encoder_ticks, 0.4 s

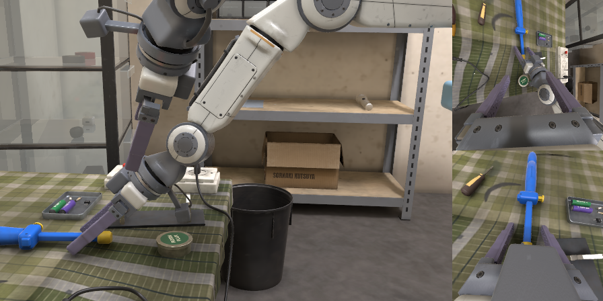R joints -10 79 66 19 -13 -14, 979 -86 436, 74 5 -67, 7 -100 0, 60. L joints -7 44 90 57 32 150, 854 7 632, 36 -49 -79, 6 -84 54, 80. Torso joints 387. Camera 696 609 780, 6 -96 -26, -100 -7 1
1939,2945,2800,2259,1895,1886,60,1970,2547,3067,2698,2409,3759,80,387

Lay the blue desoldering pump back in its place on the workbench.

1937,2868,2910,2228,1862,1920,80,1969,2547,3068,2698,2409,3759,80,387
